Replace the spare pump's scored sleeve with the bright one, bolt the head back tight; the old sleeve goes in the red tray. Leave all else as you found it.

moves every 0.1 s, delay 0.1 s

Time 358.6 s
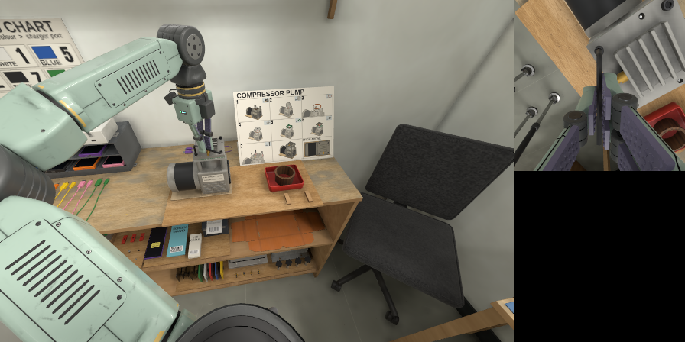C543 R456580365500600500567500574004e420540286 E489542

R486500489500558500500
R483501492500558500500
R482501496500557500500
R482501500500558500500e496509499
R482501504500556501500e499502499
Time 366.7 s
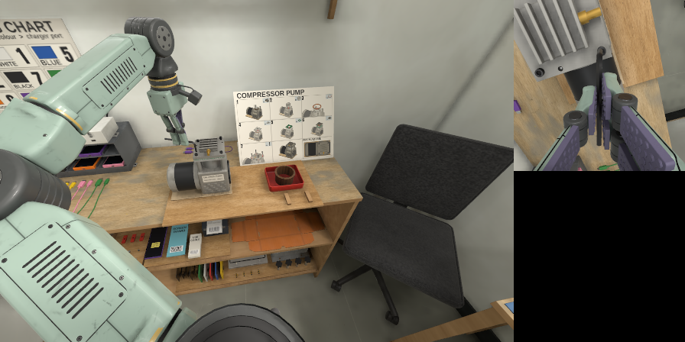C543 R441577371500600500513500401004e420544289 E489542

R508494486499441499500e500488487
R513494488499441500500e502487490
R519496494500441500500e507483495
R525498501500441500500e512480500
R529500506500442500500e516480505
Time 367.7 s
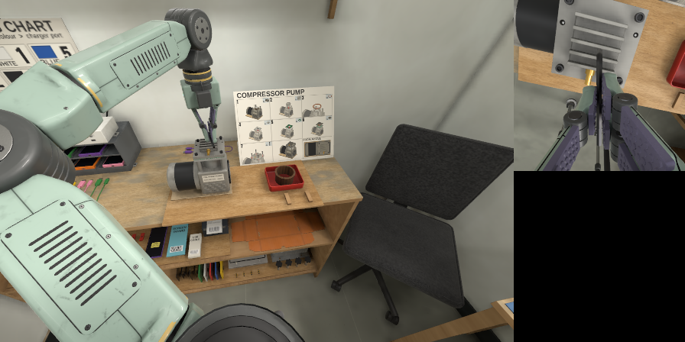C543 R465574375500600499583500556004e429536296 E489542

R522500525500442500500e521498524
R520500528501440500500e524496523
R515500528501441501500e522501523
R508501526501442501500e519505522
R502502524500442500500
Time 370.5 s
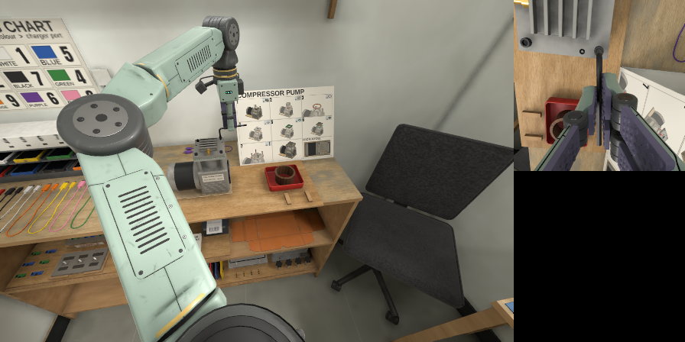C543 R475579393500600501508499600004e441539311 E489542

R493500483499560500500
R489500484499560500500
R486500486500560501500
R484500491500559500500
R482500494499561500500
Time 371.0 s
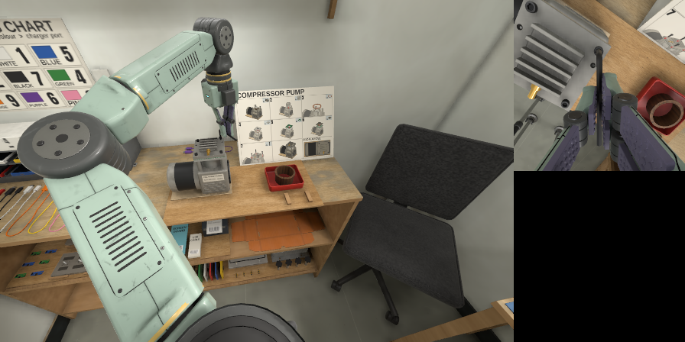C543 R469579385500600501593499537004e432544306 E489542

R481500499500559501500
R481501502500560501500
R482501507500561501500
R484501510500560501500
R487501514500560500500
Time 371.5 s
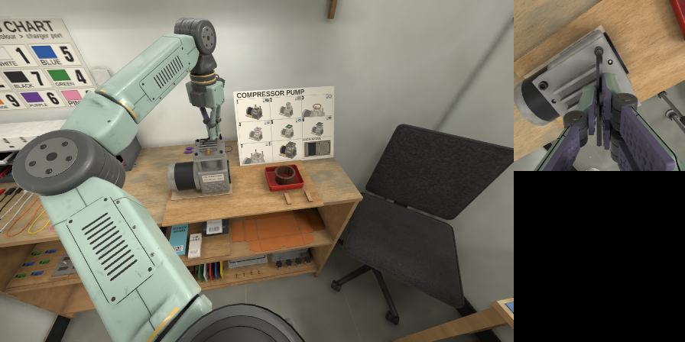C543 R459579386500600500574500433004e430550307 E489542

R490501516500560500500
R494501518501560501500e511498510
R498501519501560501500e514496511
R503501519501559500500
R506501519501561500500
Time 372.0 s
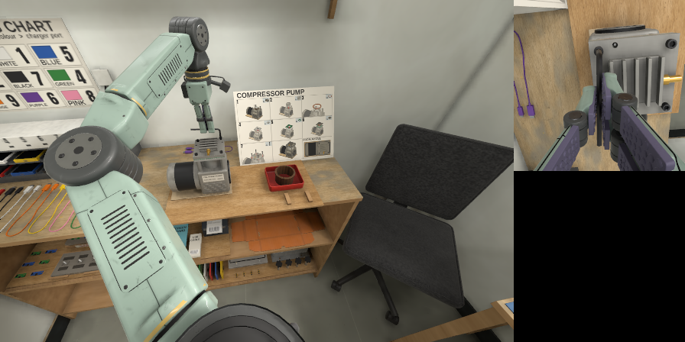C543 R456579395500600499484499401004e437550314 E489542

R511500517501561500500
R514500514501560500500
R517501510501560500500
R517500507500554500500
R511497504500532500500
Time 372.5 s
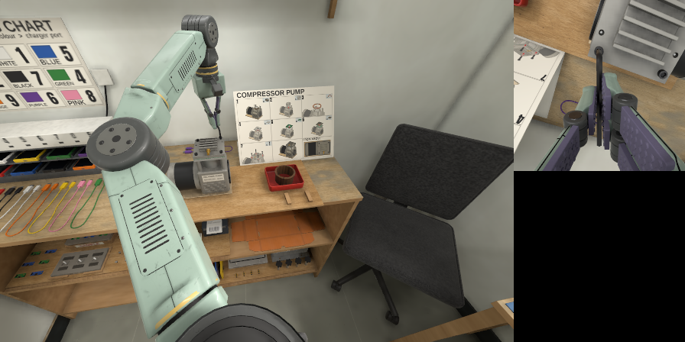C543 R463579402500600500402500480004e445550320 E489542

R502494501500505500500
R492493498501475500500
R486497494501453500500
R484500491500443499500
R486500488500444499500
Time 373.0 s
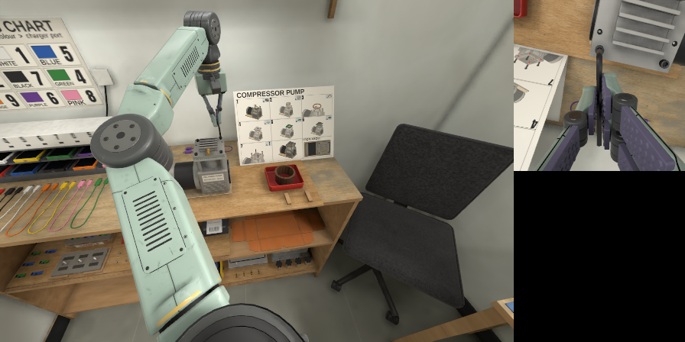C543 R460577401500600500417500445004e443549318 E489542

R490500486500444500500
R493500484500443500500
R497500482499442499500
R500499481499442499500
R504499483500444500500
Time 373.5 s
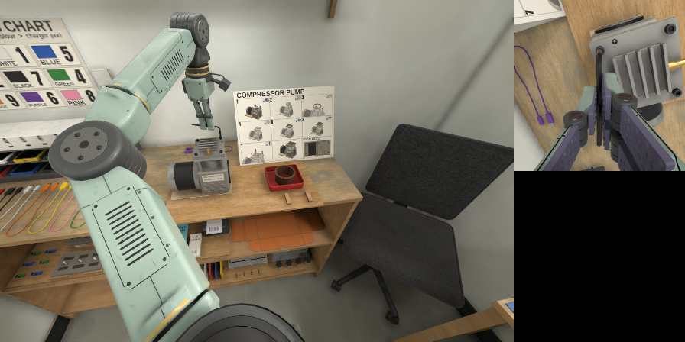C543 R456577392500600500517500401004e434548310 E489542

R507500484500442500500
R511500486500442499500
R514500488499442499500
R515500492499443500500e500493496
R517500495500443500500
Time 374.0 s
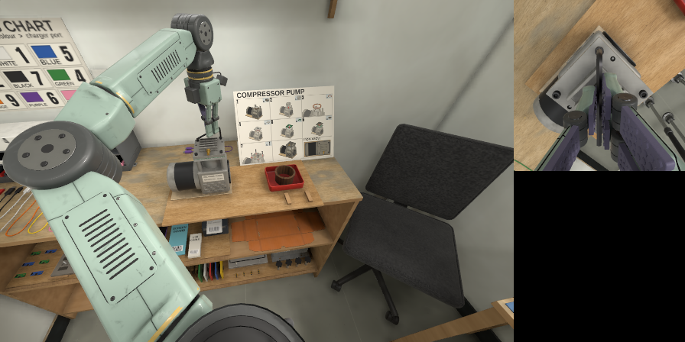C543 R462577385500600500591500457004e431543305 E489542

R518500498500442500500e505495502
R518499502500443500500e508495505
R517500507500443499500
R515500510500442499500
R512500513500443500500
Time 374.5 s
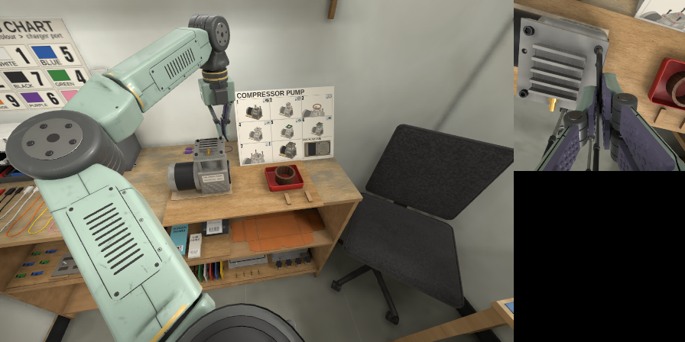C543 R471578386500600500581500558004e436540307 E489542

R510499514500446500500
R506500509501465500500
R502500503501488500500
hold
hold
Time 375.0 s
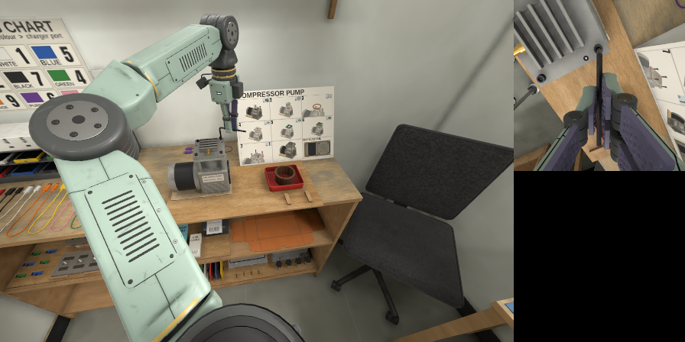C543 R474578391500600500531500595004e440537309 E489542

R499502500
R499503499
R499505499
R500506500
hold
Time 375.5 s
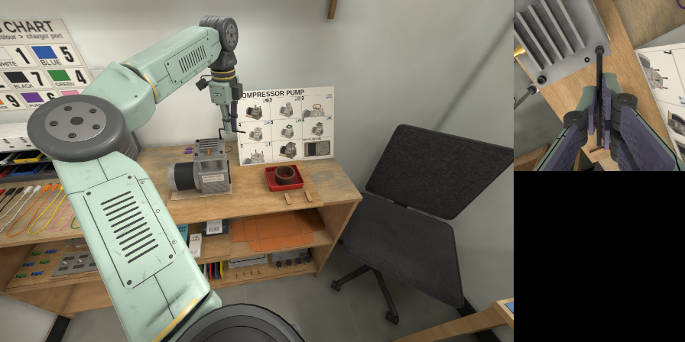C543 R474579390500600500532500595004e439538309 E489542

hold
R496501494500524500500
R492501488500548500500
R488501487500557500500
R485501489499558500500
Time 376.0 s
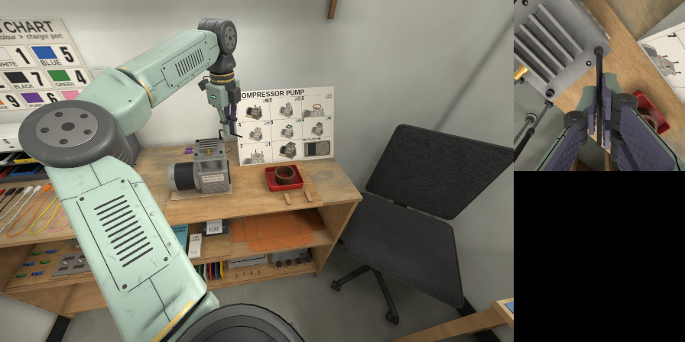C543 R472580387500600501570499572004e435540306 E489542

R483501493499558501500
R482501496500559501500
R482501501500558500500
R482501505500558500500
R483501509500559501500
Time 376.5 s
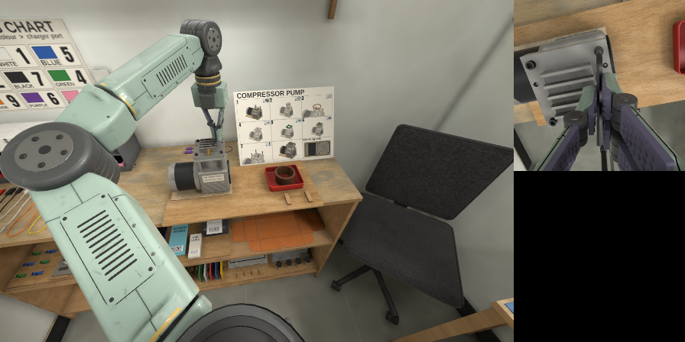C543 R463580384501600500596499473004e430547305 E489542

R485501512500558501500
R489501515500558501500
R492501516501559500500e509500509
R496501518501559500500e512497510
R499501519501558500500
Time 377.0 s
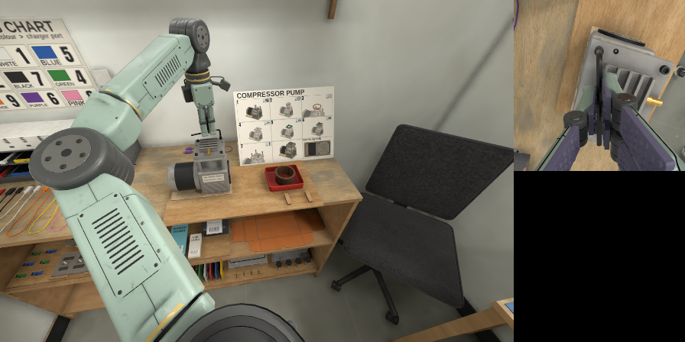C543 R456579391501600500522499402004e434548310 E489542

R504500519501559500500
R507500518501559500500
R511500516501559500500
R514500513501558500500
R516501509500558500500
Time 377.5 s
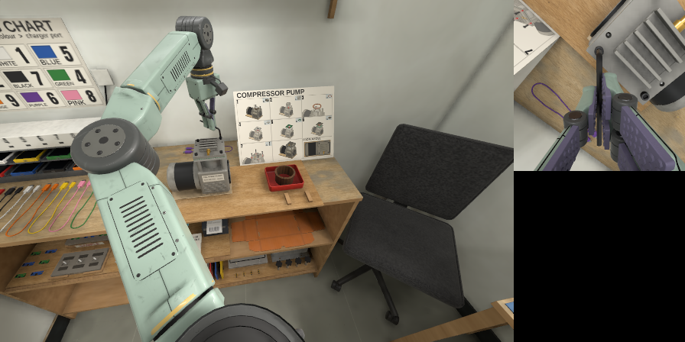C543 R460579401500600500418500442004e443550318 E489542

R517500506500555500500
R510497503500532500500
R502494500500504499500
R492493498500474499500
R487497495500454500500
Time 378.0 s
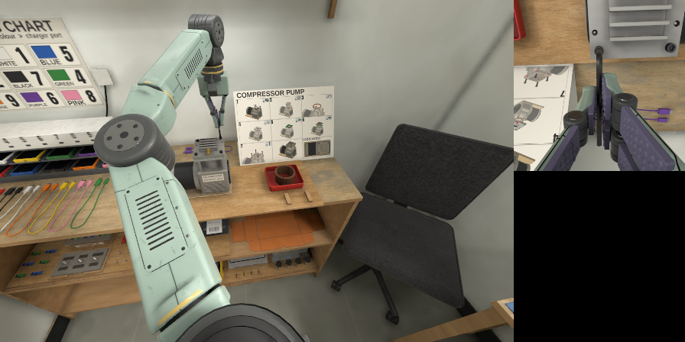C543 R463578402500600500404500472004e446549320 E489542

R485500491500445500500
R486500488500443500500
R489500485500443500500
R493500483500442500500
R496500482500442500500
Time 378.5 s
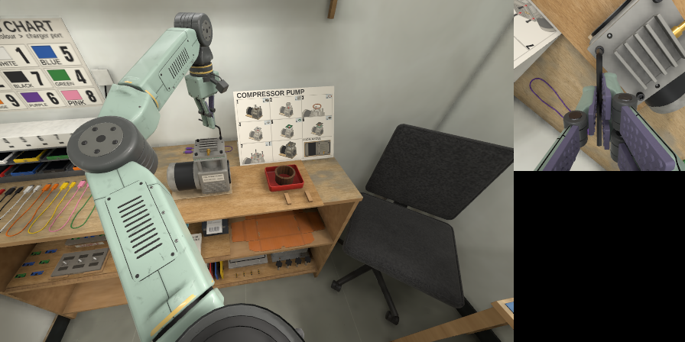C543 R457578396500600500465500406004e437547312 E489542

R500499482500443499500
R504500483500443499500
R507500484499443500500
R511500486499442500500
R514499489500444499500
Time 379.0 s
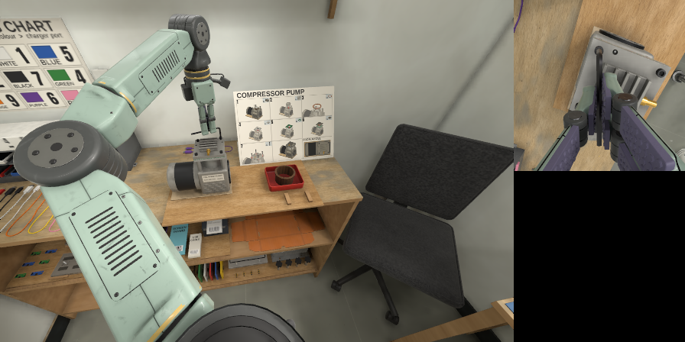C543 R459578387499600500573501432004e432544305 E489542

R516500492500443499500e499495496
R516500495500443500500e502496500
R517500499500443500500
R518500502500443500500
R517500506500443499500
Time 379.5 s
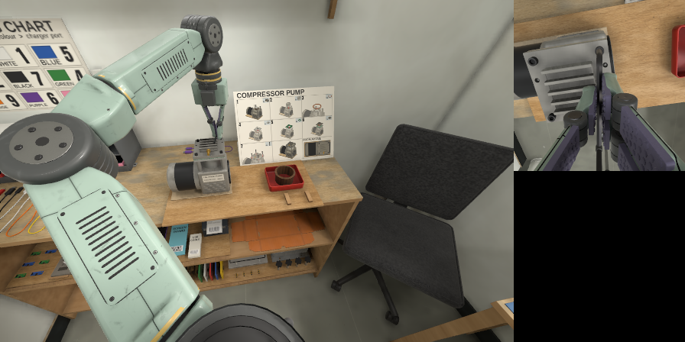C543 R467578384499600500598501520004e434539304 E489542

R515500510500442499500
R512499513500442500500e515495510
R510500514500446500500e513501513
R506501509500466500500e506506510
R502503503500487500500e499508505
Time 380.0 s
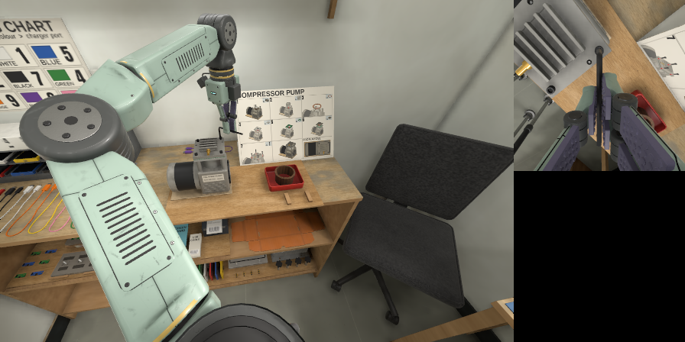C543 R474578390500600500536500593004e440538310 E489542

R500505500
R500506500
hold
R500502500
hold
